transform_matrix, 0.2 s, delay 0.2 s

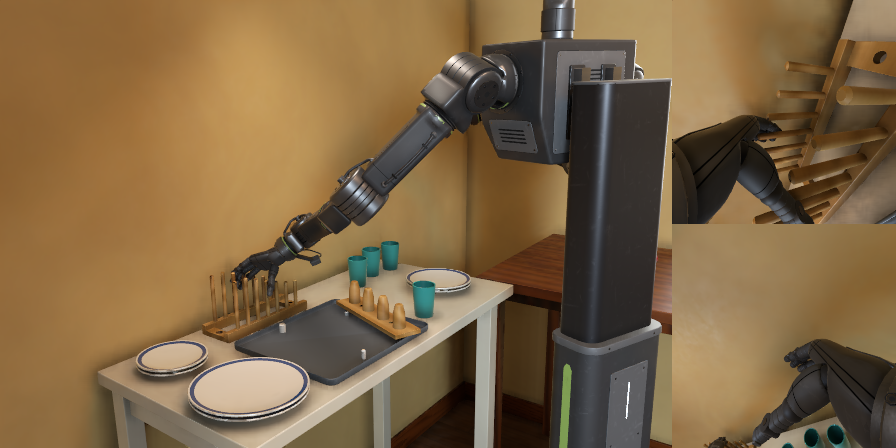R 580 -85 1252, -3 96 -29, 100 4 0, 81, tips 13 -10 103, 18 89 104, 3 90 105, -11 90 102, -24 88 86. L 511 510 884, -24 60 -76, -93 -36 1, 81, tips 8 19 99, 19 -94 101, 3 -94 102, -10 -100 96, -23 -97 79. Base. Camera -861 1039 1386, 85 -48 -23, -49 -87 -3
right matrix: -0.014 0.999 -0.033 0.580 0.292 0.036 0.956 -0.085 0.956 0.004 -0.292 1.252; gripper: 0.081; thumb: 0.013 -0.010 0.103; index: 0.018 0.089 0.104; middle: 0.003 0.090 0.105; ring: -0.011 0.090 0.102; little: -0.024 0.088 0.086
left matrix: 0.265 -0.934 -0.239 0.511 -0.714 -0.357 0.603 0.510 -0.648 0.010 -0.761 0.884; gripper: 0.081; thumb: 0.008 0.019 0.099; index: 0.019 -0.094 0.101; middle: 0.003 -0.094 0.102; ring: -0.010 -0.100 0.096; little: -0.023 -0.097 0.079
base: 0.000 0.000 0.000

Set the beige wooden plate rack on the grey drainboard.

right matrix: -0.016 0.999 -0.033 0.580 0.292 0.036 0.956 -0.085 0.956 0.006 -0.292 1.252
left matrix: 0.265 -0.934 -0.239 0.511 -0.714 -0.357 0.603 0.510 -0.649 0.011 -0.761 0.884; gripper: 0.068; thumb: 0.002 -0.006 0.105; index: 0.019 -0.086 0.103; middle: 0.003 -0.081 0.104; ring: -0.011 -0.100 0.096
